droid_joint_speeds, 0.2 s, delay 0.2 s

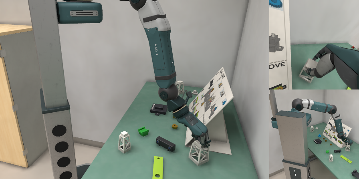R joints 59 98 67 -27 34, 397 -500 847, 37 3 -93, 8 -100 0, 20, tips 15 23 124, 15 71 125, 6 43 68. Torso joints 966. Base. Camera -127 -1017 1355, 38 84 -39, 91 -41 2

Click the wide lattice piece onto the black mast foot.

[0.03, -0.20, 0.36, -0.22, 0.02, 0.95, 0.000, 0.000, 0.000, 0.000, 0.000, 0.000, 0.000, 0.000, 0.000, 0.001, 0.000, 0.000, 0.00]
